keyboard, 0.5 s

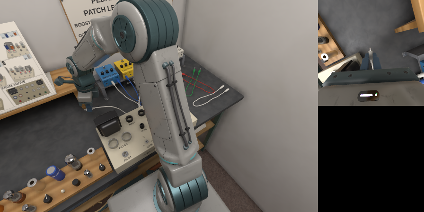R -309 534 444, -18 98 -4, -21 0 98, 11. Base. Head -30 50. Camera 665, 0 76 65, 100 0 0

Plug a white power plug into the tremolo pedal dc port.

> d80 r27 w104 e35 x10
